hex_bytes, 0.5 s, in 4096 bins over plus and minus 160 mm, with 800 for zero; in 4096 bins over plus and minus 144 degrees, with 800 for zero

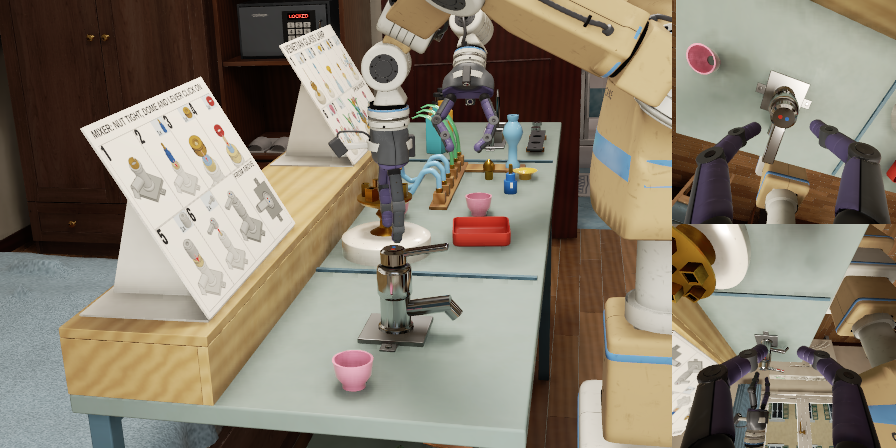R 209 371 1610, -13 82 -56, 97 0 -24, 34, tips 0 -27 146, 0 23 146. L 61 418 1308, 0 100 -1, -13 1 99, 57, tips 0 39 146, 0 -35 147. Base. Camera 589, -2 30 95, 100 5 0

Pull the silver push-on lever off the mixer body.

7FC801801800800800C2980084780880084881480380A8937FD7FA7F882A800800800800800800800800800
